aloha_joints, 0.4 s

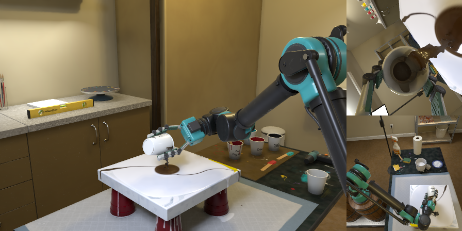R joints 29 37 126 76 97 -138, 902 -145 261, 36 90 -24, -71 10 -69, 67. Camera 210 518 616, 66 -71 -25, -73 -68 0
[0.509, 0.639, 2.199, 1.322, 1.693, -2.402, 0.58]

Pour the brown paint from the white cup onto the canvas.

[0.522, 0.676, 2.235, 1.425, 1.717, -2.345, 0.55]
